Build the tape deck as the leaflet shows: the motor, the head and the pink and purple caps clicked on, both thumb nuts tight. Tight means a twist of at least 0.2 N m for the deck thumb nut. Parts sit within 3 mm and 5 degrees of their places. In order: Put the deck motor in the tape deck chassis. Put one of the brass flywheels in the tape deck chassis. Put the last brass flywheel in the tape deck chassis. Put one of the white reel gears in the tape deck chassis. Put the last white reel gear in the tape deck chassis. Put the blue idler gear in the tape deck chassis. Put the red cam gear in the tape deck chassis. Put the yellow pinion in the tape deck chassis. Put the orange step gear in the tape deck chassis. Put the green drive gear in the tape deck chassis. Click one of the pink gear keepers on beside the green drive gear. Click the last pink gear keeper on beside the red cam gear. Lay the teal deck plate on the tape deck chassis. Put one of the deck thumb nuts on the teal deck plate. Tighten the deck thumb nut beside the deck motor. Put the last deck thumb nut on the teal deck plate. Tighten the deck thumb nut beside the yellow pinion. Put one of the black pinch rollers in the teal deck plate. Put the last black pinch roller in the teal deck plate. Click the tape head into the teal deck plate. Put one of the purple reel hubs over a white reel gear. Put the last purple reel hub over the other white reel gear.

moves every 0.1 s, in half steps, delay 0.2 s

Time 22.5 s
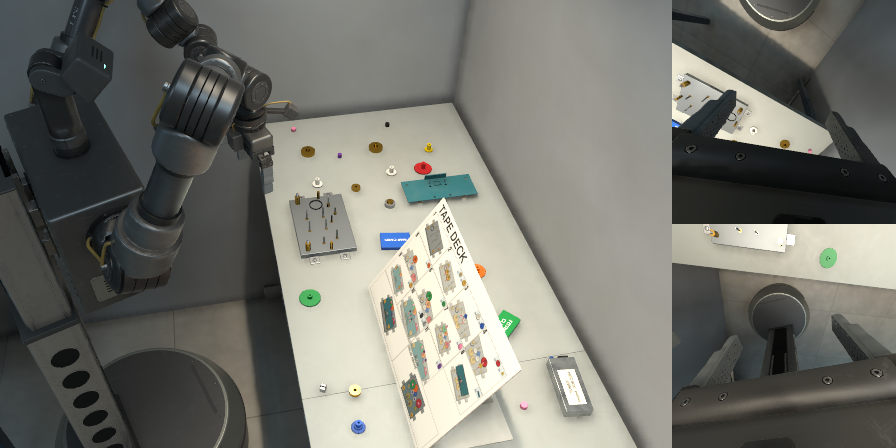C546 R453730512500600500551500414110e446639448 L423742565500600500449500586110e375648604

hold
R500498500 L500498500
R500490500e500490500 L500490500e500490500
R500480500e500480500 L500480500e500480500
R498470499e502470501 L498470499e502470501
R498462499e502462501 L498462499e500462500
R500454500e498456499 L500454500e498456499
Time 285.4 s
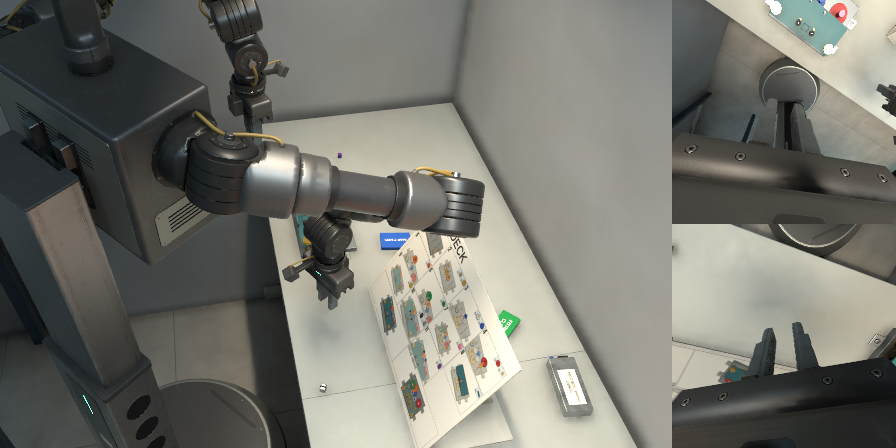C546 R490787467500600500438500578022e540690441 L452728533500600500546500411019e423633580

R500500504 B494500476
B498500491
L498502508
hold
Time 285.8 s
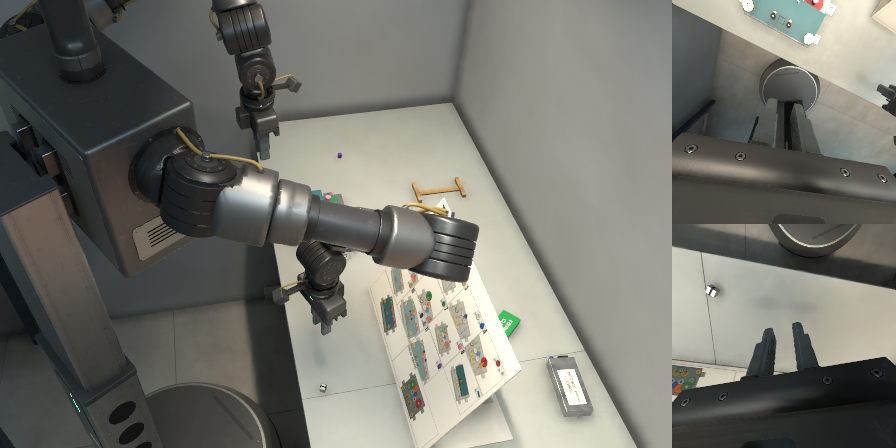C546 R487787456500600501444499583022e535690427 L456728525500600500538500408019e430633575

hold
hold
L498498495
hold
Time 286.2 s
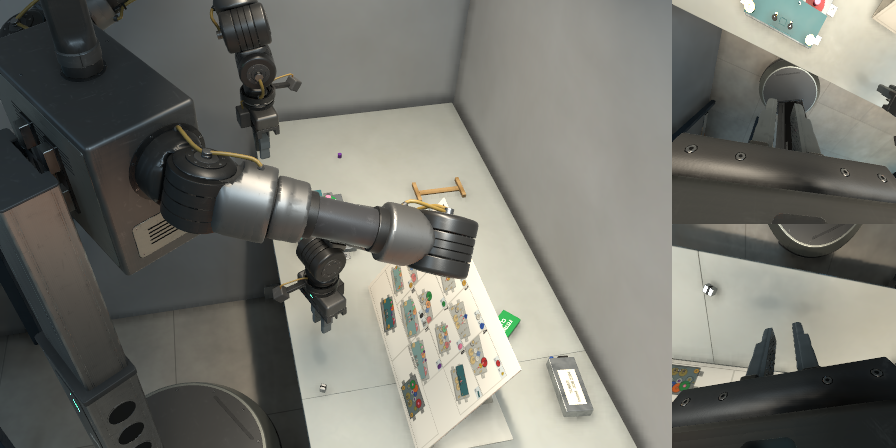C546 R488787457500600500444500583022e535690427 L456728527500600500539500408019e430633576

R499500502
hold
hold
R516500481500482500500
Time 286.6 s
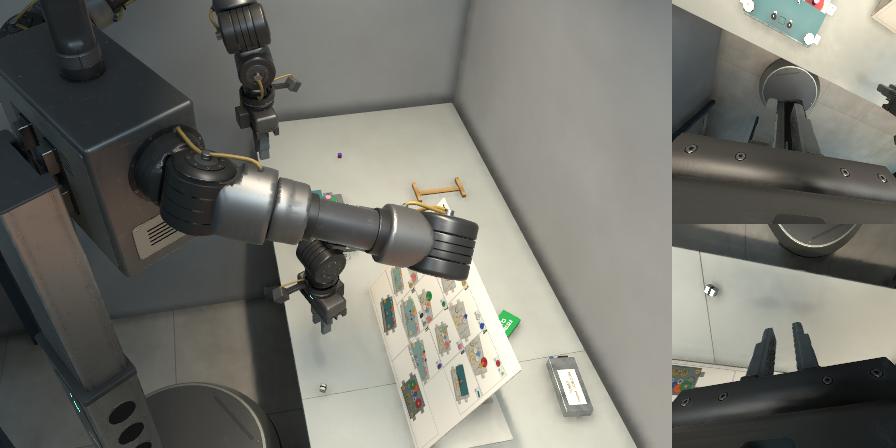C546 R487787457500600500444500583022e535690427 L456728526500600500538500408019e430633576

R530504457500462500500
R528512423500442500500
R513520400500430500500
R494522397500428500500
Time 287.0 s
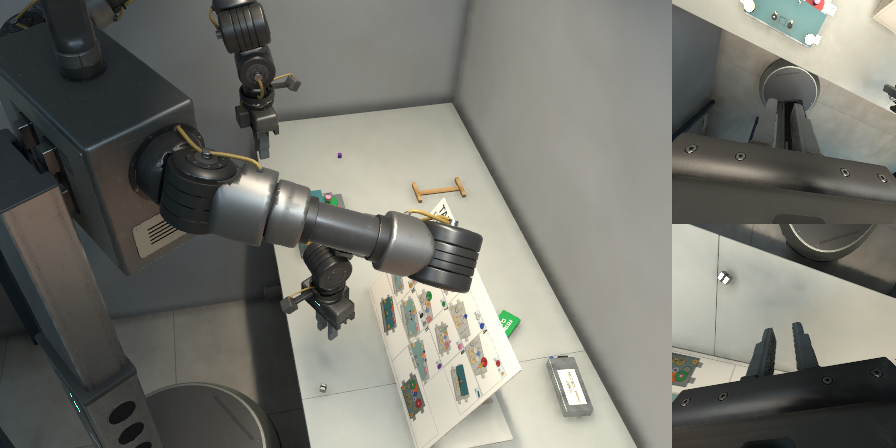C546 R492788449500600500426500567022e535689414 L456728527500600500539500408019e430633576

R482520414500434500500
R479512443500452500500
R482506467500470500500
R491502487500486500500
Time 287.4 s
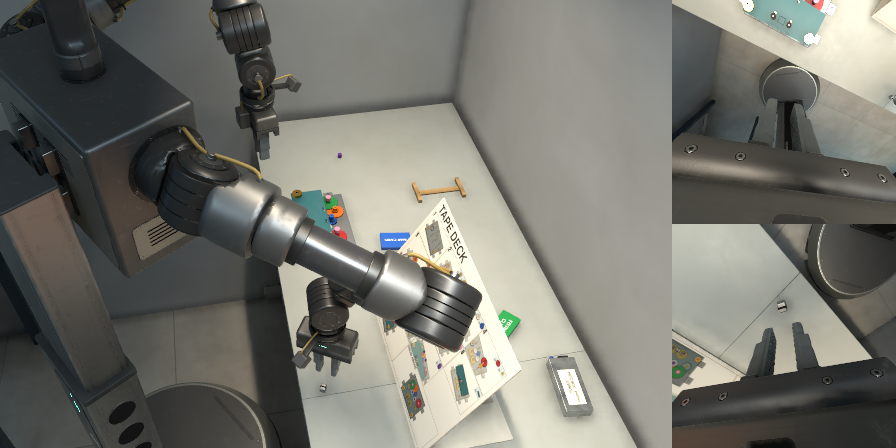C546 R490792432500600500405500531022e530689395 L456728526500600500538500408019e430633576

R497502496502494501500
hold
hold
R499526502500510500500e502512514
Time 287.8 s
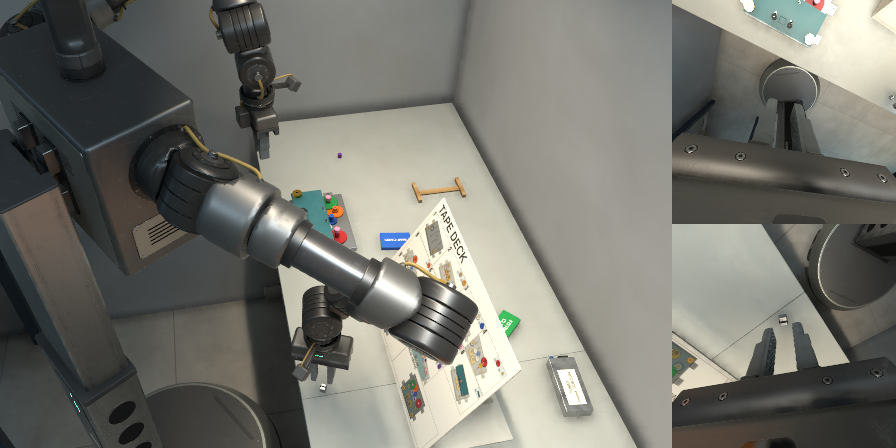C546 R488792429500600500402500522022e528689389 L456728526500600500539500408019e430633576

R499550502498518499500
R499550502
R500534500500504500500
R500516500
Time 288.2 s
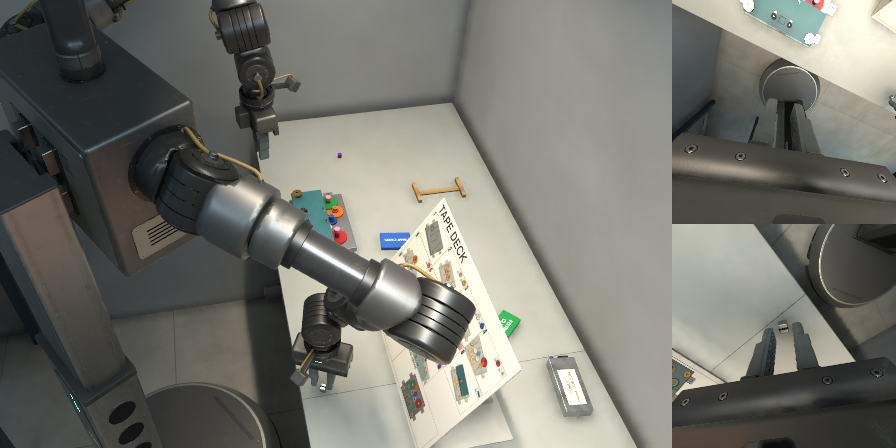C546 R488799429500600500404500529022e528692392 L455728526500600500538500408019e430633576

hold
hold
R500500500500500500478
hold
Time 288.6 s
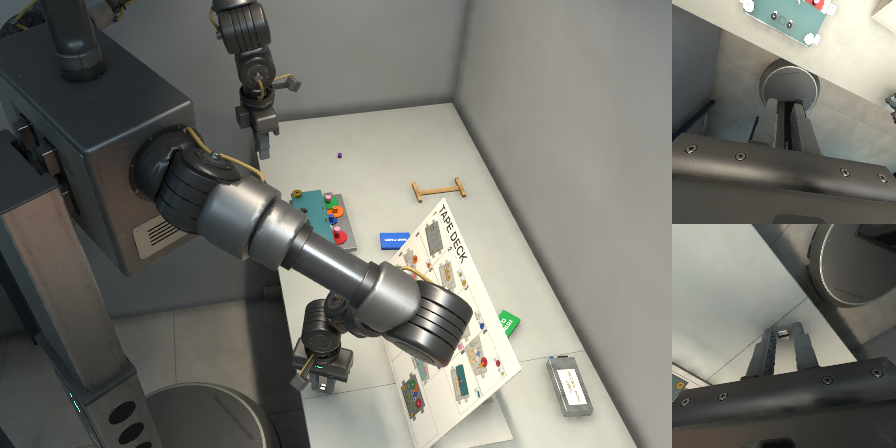C546 R488802429500600500404500529022e527694393 L456728526500600500538500408019e430633576

hold
hold
R498500499
hold
hold
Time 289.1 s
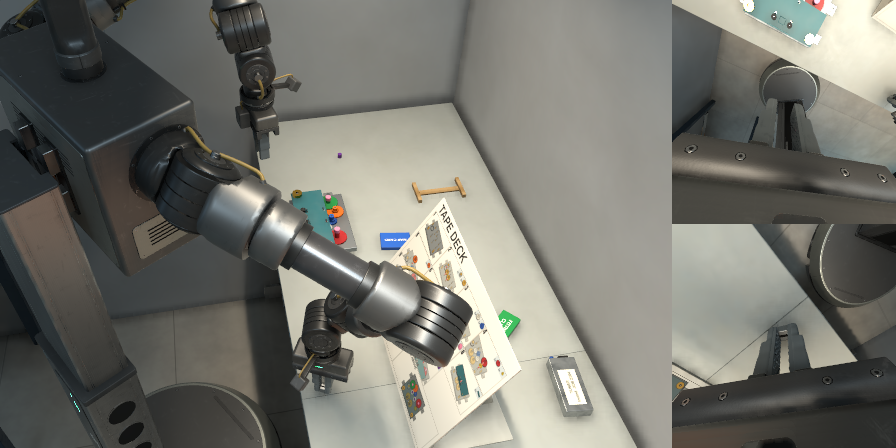C546 R488802429500600500404500529011e527694393 L456728526500600500539500408019e430633576

hold
R499474502 L488500525
R501448507500496500500 L473500551
R510438538500474500500 L458500582
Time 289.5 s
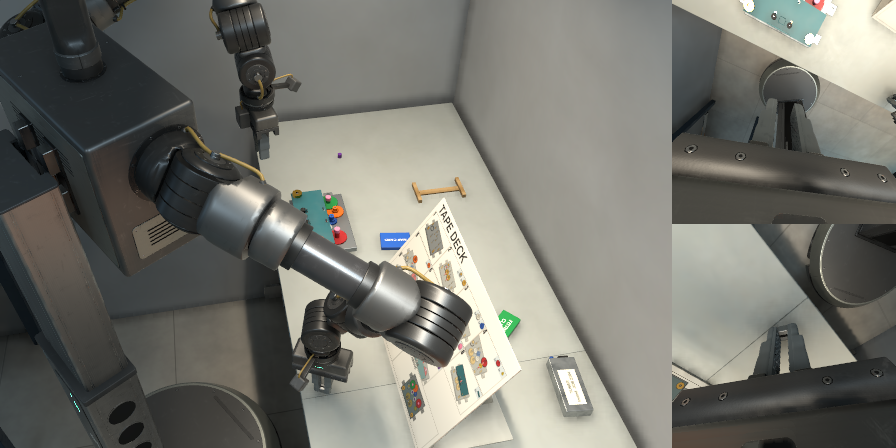C546 R488802429500600500404500529011e527694393 L455728527500600500538500408019e430633576

R518448573500452500500 L448500604
R519472604498444499500 L442500616
R513492621498448499500e529508647 L444500617e398496578
R497498627498466499500e519510660 L444500617e392496568
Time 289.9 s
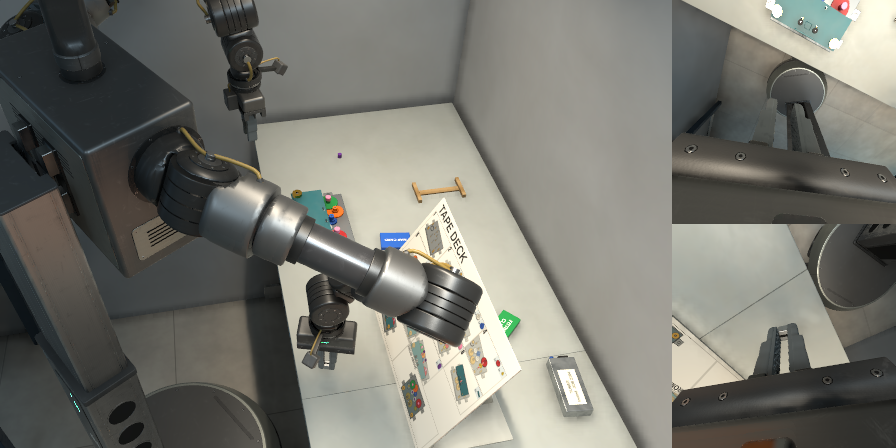C546 R491790439500600501400499507011e531689398 L447728544500600500539500408019e418633589

R481494624500484500500e504508657 L444498613
R472490619e491506649 L446498598
R468488622501500498500e483500643 L454498587
R470488623 L468500562
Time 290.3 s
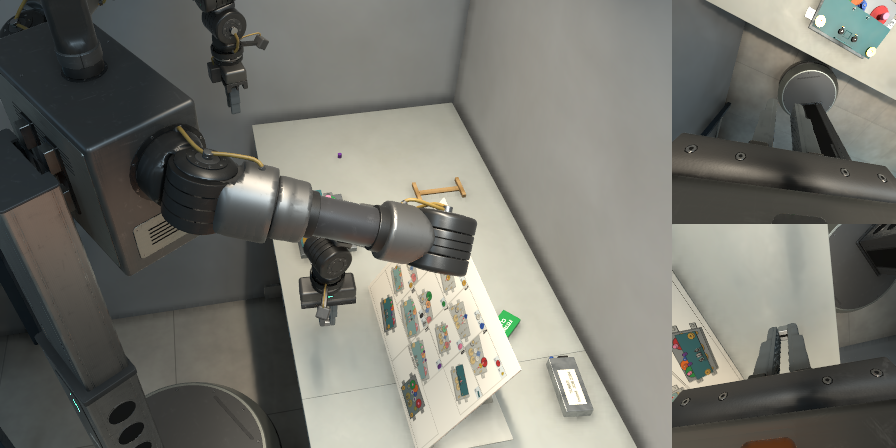C546 R489790465499600500401499486011e535691429 L435728569500600499539500408019e396633604

R472490624 L482500538
R473492625 L494500517
R478494620
R479494623
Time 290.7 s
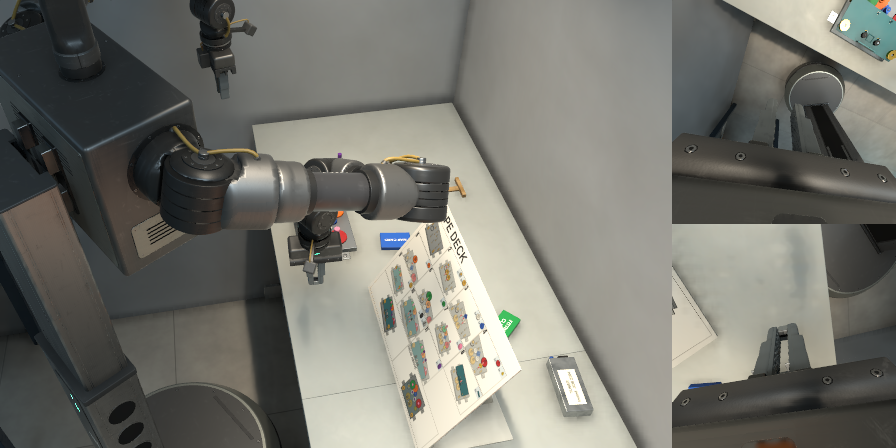C546 R483787494500600500401500486011e528691463 L429728581500600500538500408019e381634610

R479496623502498501500 L499500497
R481498626502496501500
R485500624500496500500
R488500612501496498500
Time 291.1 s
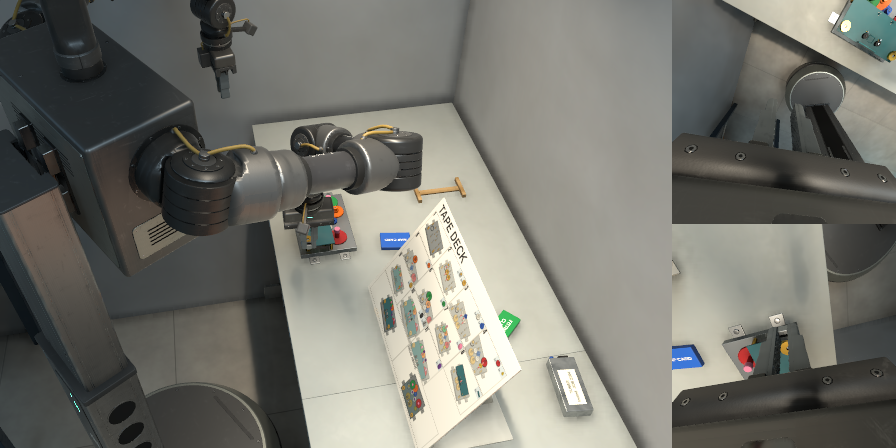C546 R479787517500600500401499485011e520690478 L429728580500600500538500408019e382634610

R492500596503496499500
R496502569503496499500
R500502542
R500500518
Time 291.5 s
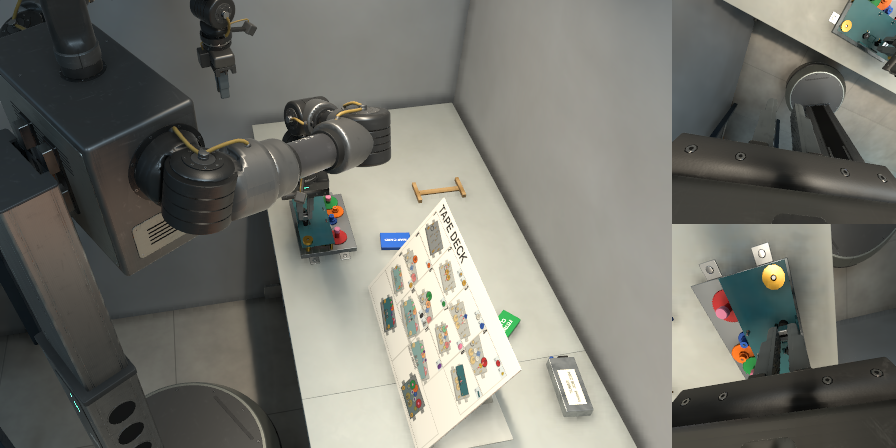C546 R476787541500600500402500482011e505689495 L429728581500600500539500408019e382634610

hold
hold
hold
hold
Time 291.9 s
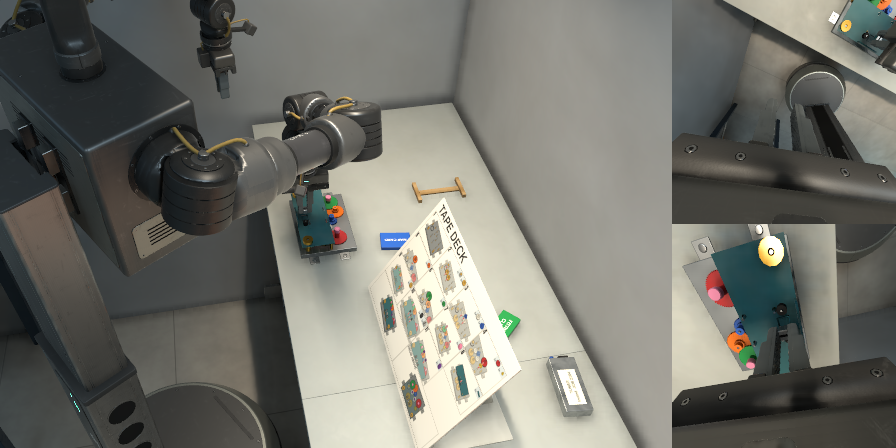C546 R476787543500600500402500482011e503689497 L429728580500600500538500408019e382634610

R500502500
R498506499
R498510499
R500514500
R500516500
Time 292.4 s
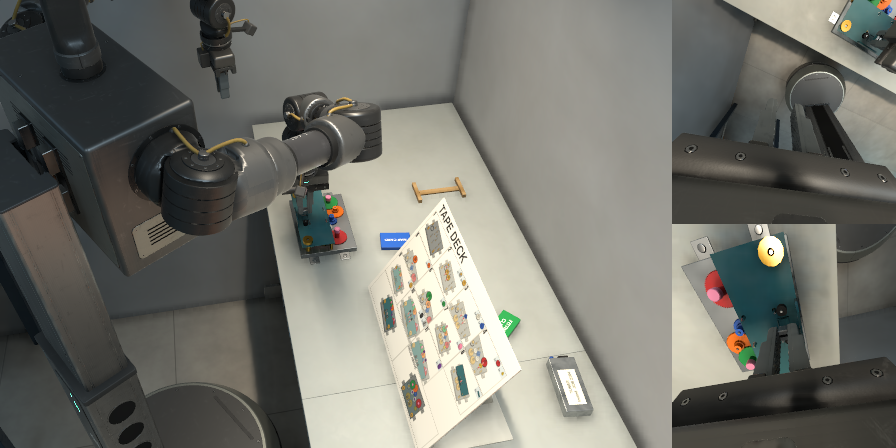C546 R476788543500600500402500482011e503689497 L429728580500600500539500408019e382634610

R499516497
R499512497
R500508500
R500506500
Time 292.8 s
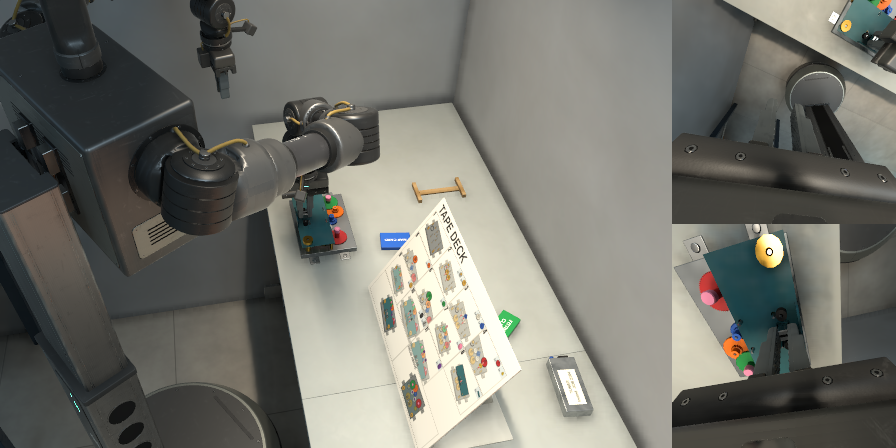C546 R476791543500600500402500482011e502692497 L429728580500600500539500408019e382634610

hold
R500502500
hold
hold
R500506500
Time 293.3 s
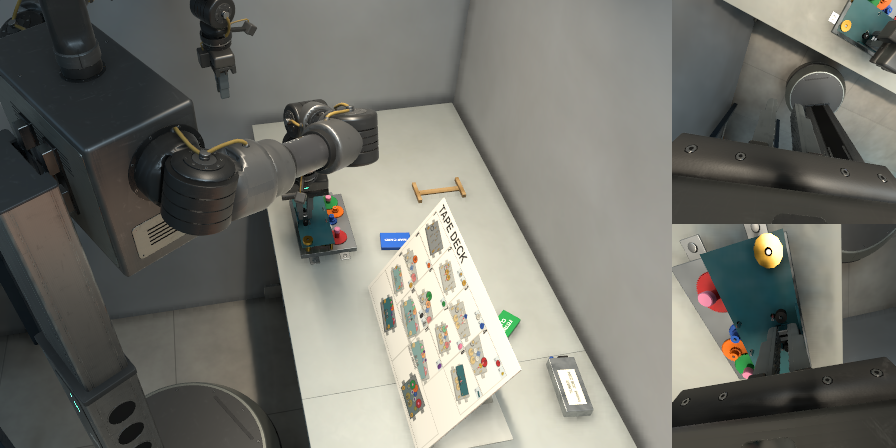C546 R476792543500600500402500482011e502692497 L429728580500600500539500408019e382634610

R500510500
R500516500
R500520500
R500524500
R501526498
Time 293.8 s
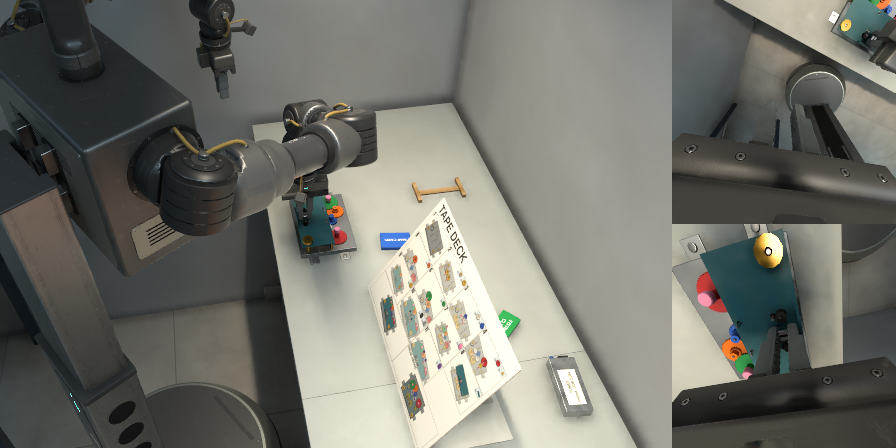C546 R476792543500600501402501482011e501693497 L429727580500600500538500408019e382634610

R501526498
hold
hold
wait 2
R501516498
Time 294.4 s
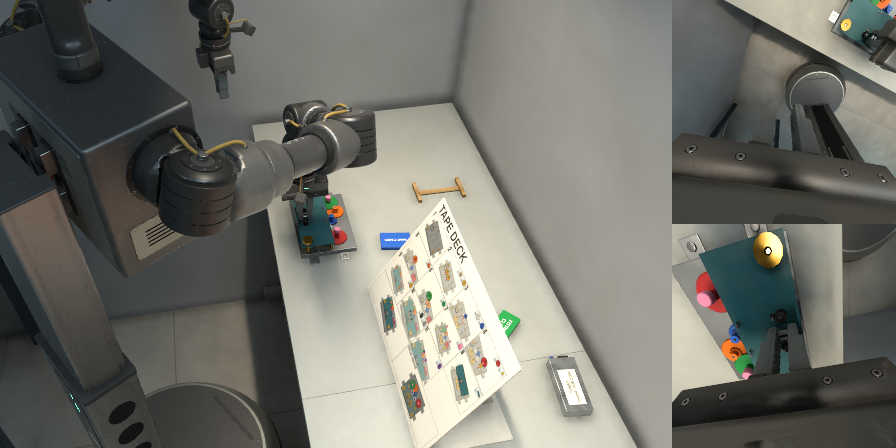C546 R476792543500600501402501482011e501693497 L429727580500600500538500408019e382634610

R501506498
R501500498
R501494498
hold
hold
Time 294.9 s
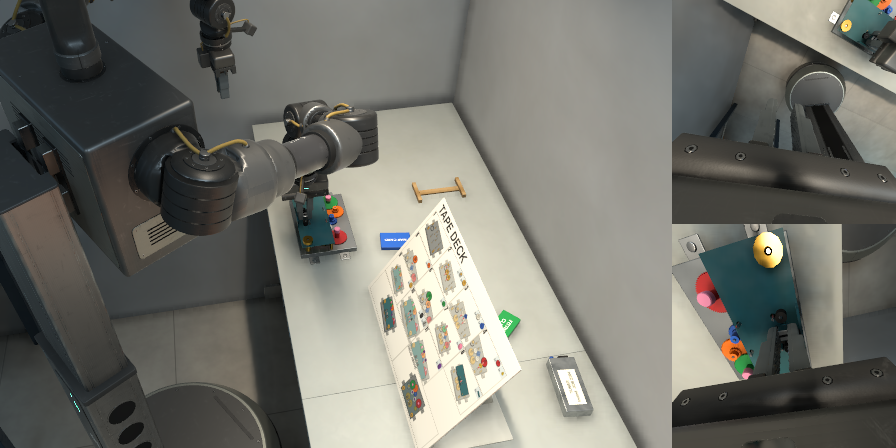C546 R476792543500600500402500482011e502693496 L429728581500600500539500408019e382634610

hold
hold
R500496500
R501500498498500499510
R501500498500500500505
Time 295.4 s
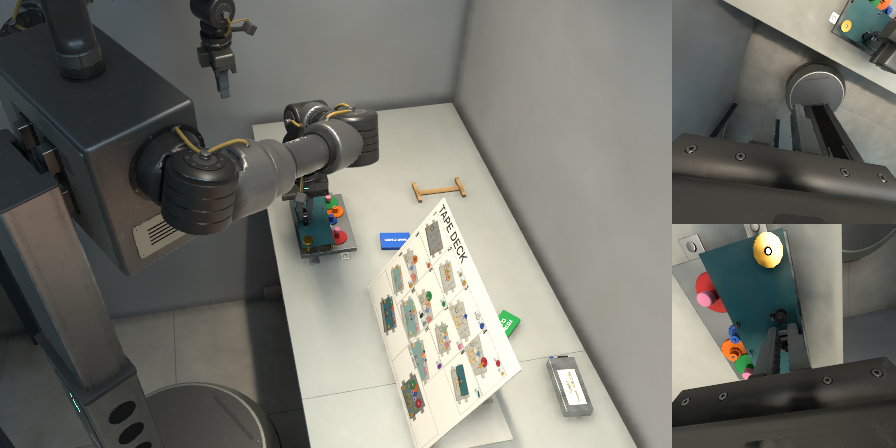C546 R476792543500600501402500482011e502693496 L429728581500600500539500408019e382634610

hold
hold
R500500500
hold
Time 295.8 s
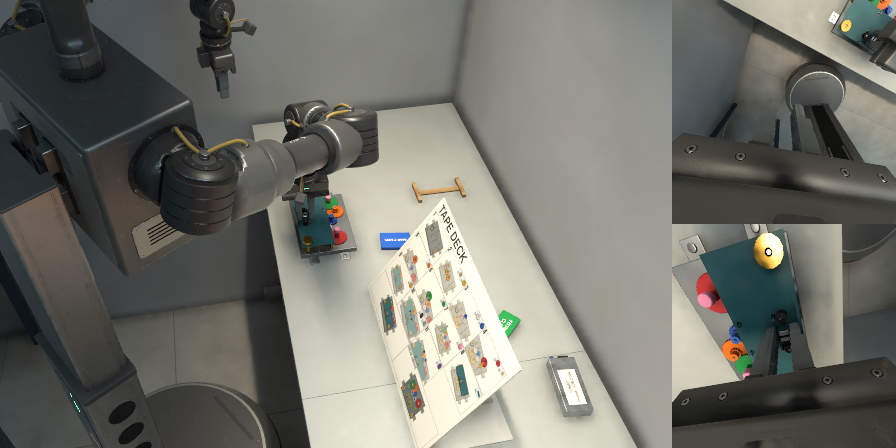C546 R476792543500600501402500482016e502693496 L429728580500600500539500408019e382634610

hold
R503474499
R514448498500500500508
R555446496500504500500
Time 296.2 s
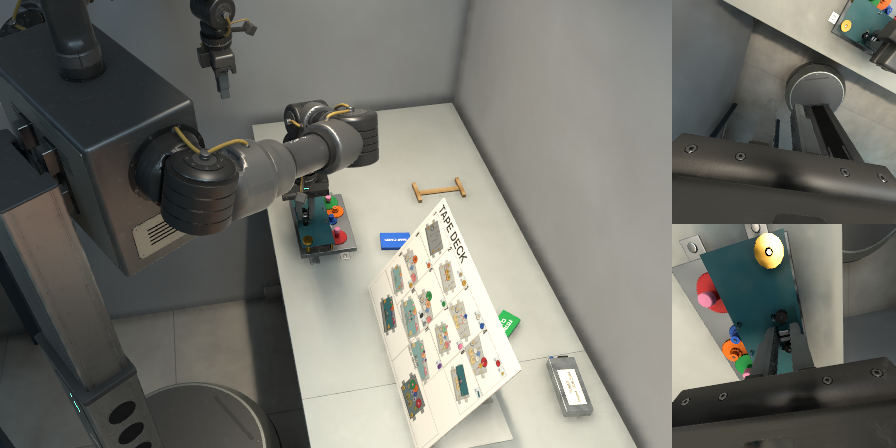C546 R476791543500600500402500482016e502692496 L429728580500600500538500408019e382634610

R595464492497506501500e543460474
R621484489497508501500e542472467
R630494489500510500500e540480468
R629500486500510500500
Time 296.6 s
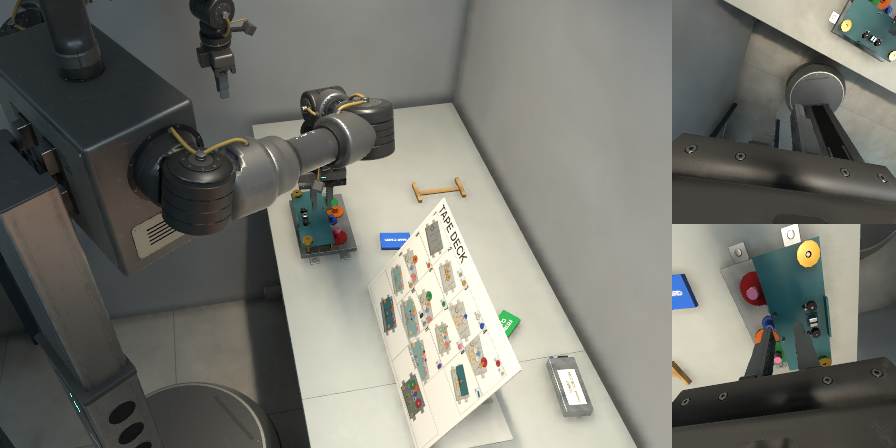C546 R490782542500600500401500485024e508685493 L429728580500600500539500408019e382634610

R629498484500512500500
R627498476500514500500
R627498468501516498500
R620496458501518498500
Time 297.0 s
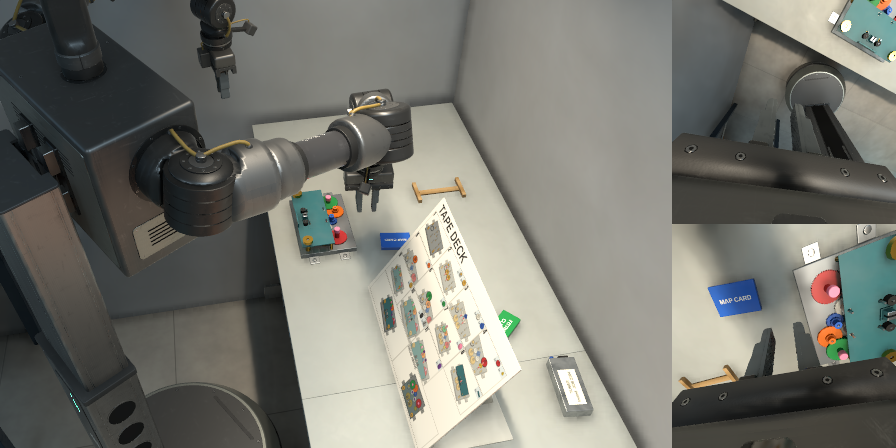C546 R517782539499600500400499493024e515682487 L429728580500600500538500408019e382634610

R618494448501522498500
R616494438500524500500
R608492432500526500500
R603492423500528500500
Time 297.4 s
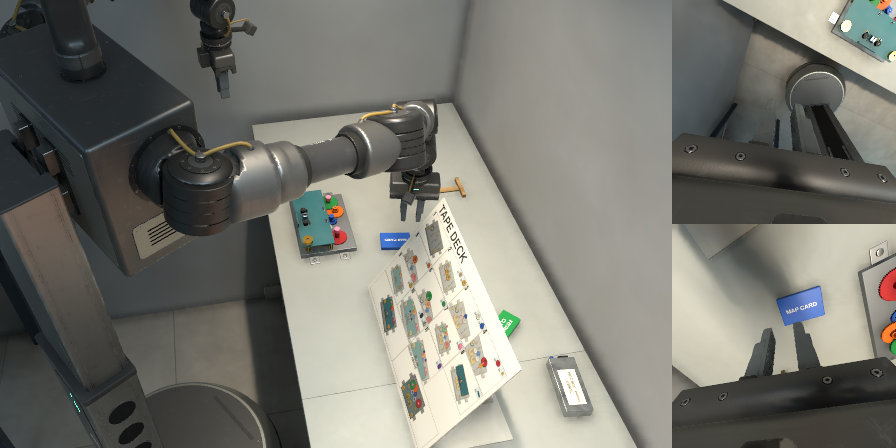C546 R543781529500600500400500508024e520682481 L429728580500600500539500408019e382634610

R597492418500528500500
R591496408501526498500
R583498402501522498500
R572504391500518500500
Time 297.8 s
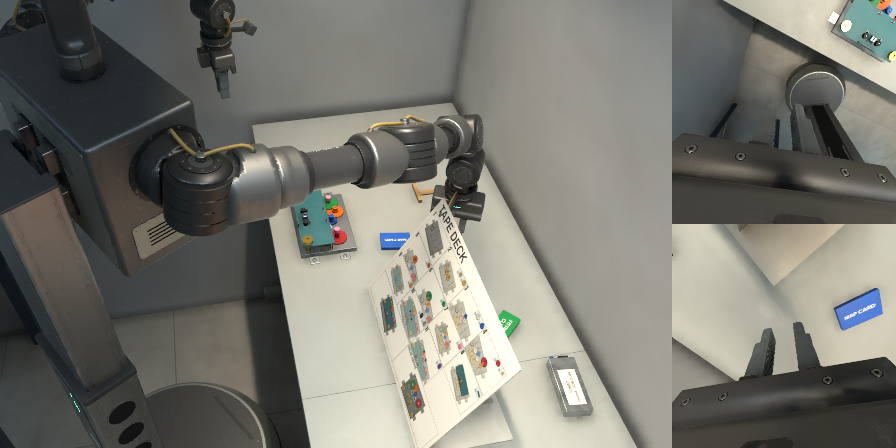C546 R564780513499600500404499527024e525682474 L429728580500600500539500408019e382634610

R561510387500512500500
R548516381
R536518380
R524522376500496500500
